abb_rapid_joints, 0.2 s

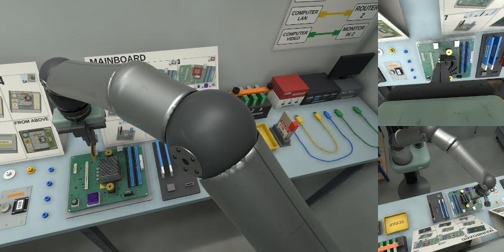R joints -38 46 0 67 0 67 39, 545 401 137, 0 1 -100, -1 -100 -1, 1. Torso joints 503. Base. Camera 135 258 668, 60 -20 -78, -24 -97 6
MoveAbsJ [-38.1,45.6,0.4,67.4,0.1,66.7,38.8], vmax, fine, tool0;
g_MoveTo 0.6;
Set_torso [503.3];
Set_base [0.0,0.0,0.0];

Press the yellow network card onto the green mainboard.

MoveAbsJ [-41.0,52.2,0.6,57.4,-0.1,70.1,41.4], vmax, fine, tool0;
g_MoveTo 0.2;
Set_base [-0.1,0.0,0.0];
